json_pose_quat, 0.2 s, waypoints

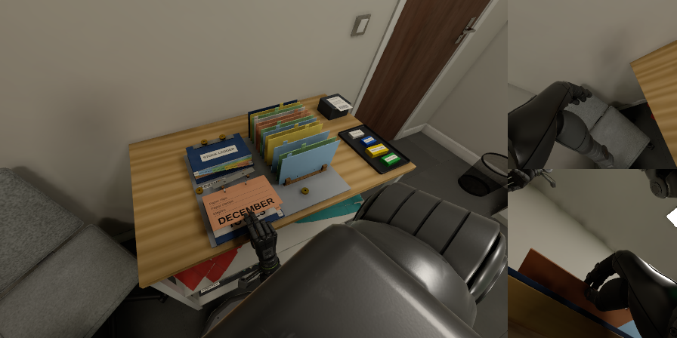R 296 -220 68, 94 -23 26, -25 7 97, 0, tips 15 42 123, 24 55 125, 6 55 125, -11 43 56, -22 42 51. L 524 174 441, 0 0 -100, -100 0 0, 96, tips 15 12 123, 21 -106 124, 4 -106 125, -13 -107 122, -28 -104 102. Base. Head -38 50. Camera 52 -47 662, 50 -40 -77, -62 -79 0
{"right": {"position": [0.296, -0.220, 0.068], "rotation": [0.626, 0.479, 0.377, 0.487], "gripper": 0.000, "thumb": [0.015, 0.042, 0.123], "index": [0.024, 0.055, 0.125], "middle": [0.006, 0.055, 0.125], "ring": [-0.011, 0.043, 0.056], "little": [-0.022, 0.042, 0.051]}, "left": {"position": [0.524, 0.174, 0.441], "rotation": [0.000, 0.707, -0.707, 0.000], "gripper": 0.096, "thumb": [0.015, 0.012, 0.123], "index": [0.021, -0.106, 0.124], "middle": [0.004, -0.106, 0.125], "ring": [-0.013, -0.107, 0.122], "little": [-0.028, -0.104, 0.102]}, "base": [0.000, 0.000, 0.000], "head": [-0.664, 0.873]}

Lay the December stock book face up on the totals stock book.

{"right": {"position": [0.298, -0.220, 0.055], "rotation": [0.600, 0.510, 0.403, 0.467], "thumb": [0.017, 0.059, 0.116], "index": [0.021, 0.045, 0.121], "middle": [0.005, 0.045, 0.120], "ring": [-0.011, 0.044, 0.055], "little": [-0.022, 0.041, 0.051]}, "left": {"position": [0.524, 0.173, 0.441]}}
